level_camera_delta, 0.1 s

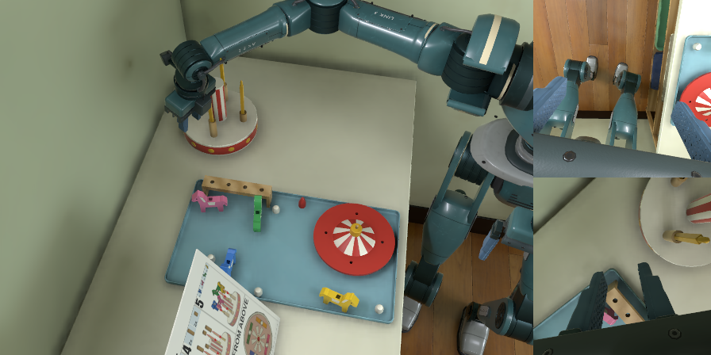R -179 902 798, -15 98 14, 60 -2 80, 34. L 420 810 392, 0 100 0, -91 0 40, 110. Base. Camera 1870, -1 82 58, 100 1 0

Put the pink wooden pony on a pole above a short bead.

R508522443495463491500 L500500500 B500500500
